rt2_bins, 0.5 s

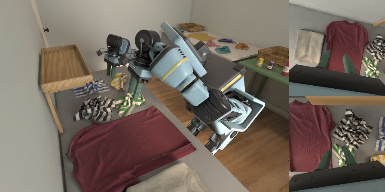R 530 -329 1118, 25 6 -97, 26 -97 1, 38. L 550 102 1241, 30 0 -95, -1 -100 0, 41. Base. Camera 758 635 1611, -36 -75 -56, -90 43 0

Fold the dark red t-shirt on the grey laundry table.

0 128 128 128 128 128 128 166 128 128 128 128 128 128 161 126 111 124
